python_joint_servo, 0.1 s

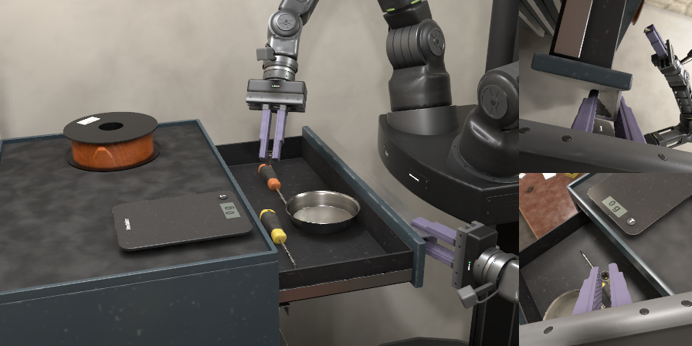R joints -28 18 -8 123 36 20 -78, 481 56 171, 29 57 -77, 89 -45 1, 13. L joints 106 51 35 121 17 74 -66, 257 245 64, 35 -94 0, 0 0 100, 24. Torso joints 595. Camera 815 1257 665, -23 -89 -39, -97 26 -2
right.servo_j([-0.486, 0.321, -0.147, 2.154, 0.628, 0.348, -1.370])
right.gripper.move(0.013)
left.servo_j([1.849, 0.889, 0.610, 2.105, 0.293, 1.286, -1.160])
left.gripper.move(0.024)
torso.move(0.595)

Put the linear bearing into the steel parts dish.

right.servo_j([-0.406, 0.257, -0.059, 2.295, 0.703, 0.332, -1.526])
right.gripper.move(0.000)
left.servo_j([1.840, 0.894, 0.608, 2.097, 0.286, 1.292, -1.152])
left.gripper.move(0.000)
